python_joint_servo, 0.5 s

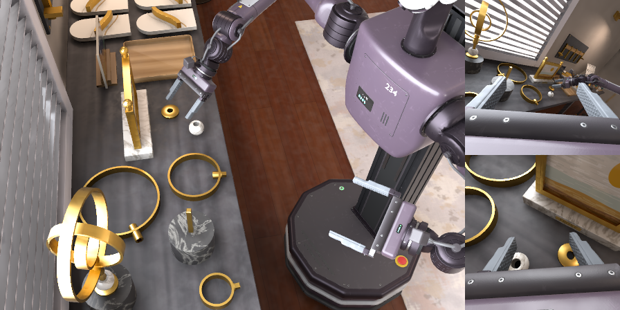R joints 102 101 -114 119 -35 -14 -98, 508 -419 98, 70 8 -71, 24 -96 12, 82. L joints -17 50 51 133 -58 35 -81, 417 218 359, 50 -86 -8, -77 -48 42, 110. Torso joints 631. Camera 875 539 1223, -30 -51 -81, -87 49 1
right.servo_j([1.786, 1.768, -1.993, 2.078, -0.610, -0.239, -1.719])
right.gripper.move(0.082)
left.servo_j([-0.305, 0.868, 0.897, 2.322, -1.008, 0.608, -1.418])
left.gripper.move(0.110)
torso.move(0.631)

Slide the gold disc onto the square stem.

right.servo_j([1.797, 1.914, -2.156, 1.999, -0.323, -0.191, -1.718])
left.servo_j([-0.308, 0.867, 0.895, 2.320, -1.008, 0.608, -1.423])
torso.move(0.632)
